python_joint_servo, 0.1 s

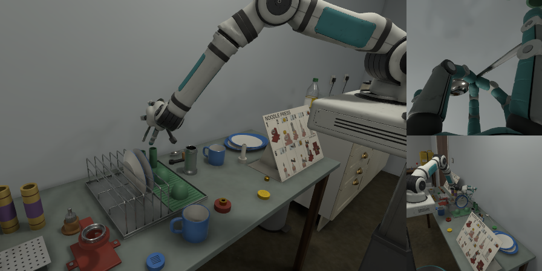R joints -46 66 80 -101 63 85, 707 349 266, 90 -32 -28, 42 77 49, 3, tips 0 -8 133, 105 -34 136, 7 7 133, -6 8 133, -105 -34 136. Torso joints 873. Base. Camera -98 817 552, 69 -63 -37, -65 -75 6
arm.servo_j([-0.797, 1.150, 1.393, -1.770, 1.101, 1.491])
arm.gripper.move(0.003)
arm.move_thumb(0.000, -0.008, 0.133)
arm.move_index(0.105, -0.034, 0.136)
arm.move_middle(0.007, 0.007, 0.133)
arm.move_ring(-0.006, 0.008, 0.133)
arm.move_little(-0.105, -0.034, 0.136)
torso.move(0.873)
base.move(0.000, 0.000, 0.000)

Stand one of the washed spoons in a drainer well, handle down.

arm.servo_j([-0.780, 1.200, 1.405, -2.003, 1.148, 1.468])
arm.gripper.move(0.000)
arm.move_thumb(0.000, -0.006, 0.132)
arm.move_middle(0.004, 0.005, 0.130)
arm.move_ring(-0.003, 0.005, 0.130)
arm.move_little(-0.104, -0.034, 0.136)
